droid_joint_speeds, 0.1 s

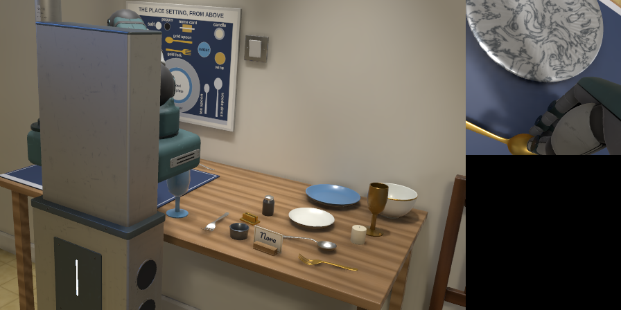R joints -50 65 63 52 -113, 501 456 68, 56 -17 -81, -77 23 -59, 0, tips 15 39 124, 21 52 125, 4 53 125. Torso joints 668. Base. Camera -804 -706 583, 84 46 -29, 50 -87 6

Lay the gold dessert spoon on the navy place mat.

[0.00, 0.01, 0.03, -0.04, 0.00, 1.00, 0.000, 0.000, 0.000, 0.000, 0.000, 0.000, 0.000, 0.000, 0.000, 0.000, 0.000, 0.000, 0.00]
